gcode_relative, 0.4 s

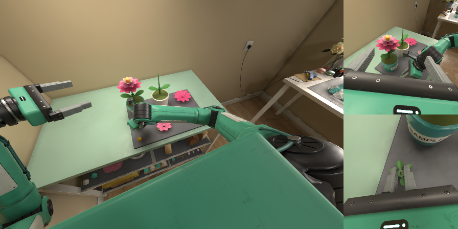R 534 7 849, 45 21 -87, 42 -91 0, 15. L 499 140 1149, 45 -84 -29, -89 -43 -14, 110. Camera 124 -29 1399, 56 -25 -79, -40 -92 0

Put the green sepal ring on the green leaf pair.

T1 G91 G1 X0.4 Y0.5 Z6.9 A0.0 B0.0 C0.0 S11.0
